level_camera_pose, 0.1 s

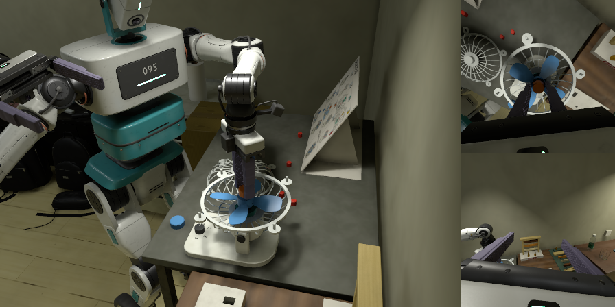R -296 272 609, 85 15 -50, -52 14 -84, 128. L -1 583 744, 0 100 0, 41 0 -91, 38. Base. Camera 773, -3 54 84, 100 6 0
R426568402585515450448514416128 L500646436500600500541500409038 B500500500

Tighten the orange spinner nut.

L500646436500600500577500437038
